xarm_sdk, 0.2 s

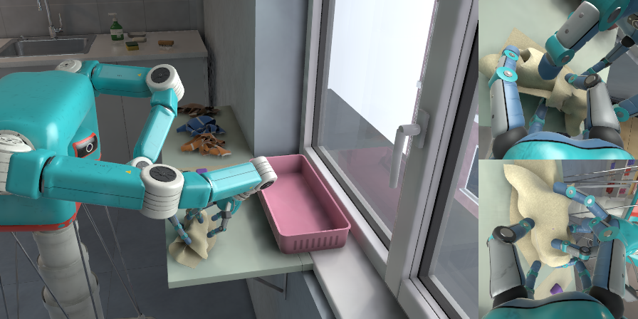R 440 -95 64, -72 13 -68, -35 78 52, 93, tips 0 -53 123, 53 0 123, 0 53 123, -53 0 123. L 413 -92 41, 65 -12 -75, 74 -15 66, 26, tips 0 22 123, 75 0 122, 0 -17 126, -75 0 122. Base. Camera 465 -1093 768, 7 88 -47, 100 -8 -1
right.set_servo_cartesian([440.5, -94.8, 63.8, 142.8, -30.9, -134.6])
right.set_gripper_position(624)
right.move_thumb(0.0, -53.1, 123.1)
right.move_index(52.7, 0.0, 122.9)
right.move_middle(0.0, 52.9, 122.7)
right.move_ring(-52.9, 0.0, 123.2)
left.set_servo_cartesian([413.3, -92.0, 40.7, 138.8, -0.2, 78.9])
left.set_gripper_position(176)
left.move_thumb(0.0, 22.4, 123.4)
left.move_index(75.1, 0.0, 121.8)
left.move_middle(0.0, -17.2, 125.6)
left.move_ring(-74.7, 0.0, 121.7)
base.move(0.0, 0.0, 0.0)

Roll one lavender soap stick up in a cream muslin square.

right.set_servo_cartesian([451.1, -97.4, 75.4, 142.9, -30.9, -134.6])
right.move_thumb(0.0, -53.3, 122.8)
right.move_index(53.6, 0.0, 123.3)
right.move_middle(0.0, 52.7, 122.8)
right.move_ring(-52.9, 0.0, 123.5)
left.set_servo_cartesian([413.1, -92.0, 40.9, 138.7, -0.2, 78.9])
left.set_gripper_position(78)
left.move_thumb(0.0, 2.4, 113.5)
left.move_index(75.3, 0.0, 121.3)
left.move_middle(0.0, 14.4, 105.4)
left.move_ring(-75.6, 0.0, 122.2)
base.move(-0.1, 0.0, 0.0)
